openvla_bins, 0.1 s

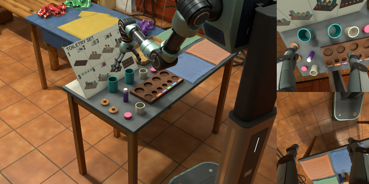R 615 -245 1860, -1 80 59, -85 31 -43, 126, tips 0 -75 146, 12 74 147, -12 74 147. L -57 -146 1781, -1 80 59, 85 -31 43, 126, tips 0 75 145, 12 -74 147, -12 -74 147. Base. Camera 1117, 1 -80 -60

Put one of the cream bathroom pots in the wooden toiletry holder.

128 128 128 128 128 128 255 128 128 128 128 128 128 128 128 128 128 128 128 128 128 128 255 128 128 128 128 128 128 128 128 128 137 115 120
